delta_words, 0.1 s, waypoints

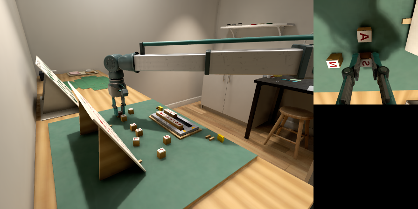R -179 328 717, 0 100 0, -83 0 -56, 21. Base. Camera 370, 0 38 93, 100 1 0

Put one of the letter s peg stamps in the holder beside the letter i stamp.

R right 31 up 27 near 7 close 9 B500500500
